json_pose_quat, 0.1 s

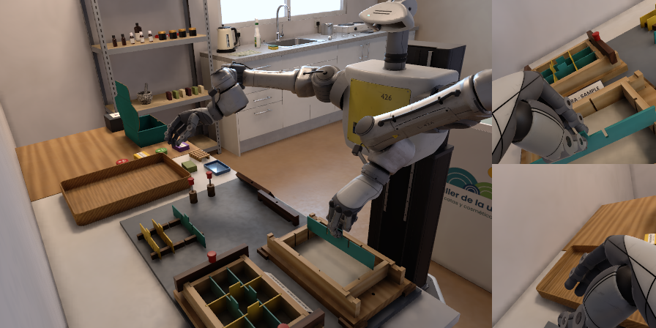R 658 -352 1023, 80 19 -57, 24 -97 0, 30, tips 15 28 134, 25 74 136, 7 74 136, -12 74 132. L 489 191 903, 7 -15 -99, -100 -5 -6, 0, tips 17 -43 135, 26 -57 136, 7 -58 135, -11 -47 60. Base. Camera 1069 687 1449, -49 -75 -43, -82 57 -6
{"right": {"position": [0.658, -0.352, 1.023], "rotation": [0.056, -0.881, -0.105, -0.459], "gripper": 0.030, "thumb": [0.015, 0.028, 0.134], "index": [0.025, 0.074, 0.136], "middle": [0.007, 0.074, 0.136], "ring": [-0.012, 0.074, 0.132]}, "left": {"position": [0.489, 0.191, 0.903], "rotation": [0.028, 0.721, -0.688, 0.076], "gripper": 0.000, "thumb": [0.017, -0.043, 0.135], "index": [0.026, -0.057, 0.136], "middle": [0.007, -0.058, 0.135], "ring": [-0.011, -0.047, 0.060]}, "base": [0.000, 0.000, 0.000]}

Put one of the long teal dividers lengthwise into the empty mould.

{"left": {"position": [0.490, 0.192, 0.899], "rotation": [0.034, 0.721, -0.687, 0.081], "thumb": [0.017, -0.053, 0.131], "index": [0.024, -0.052, 0.134], "middle": [0.007, -0.055, 0.133]}}
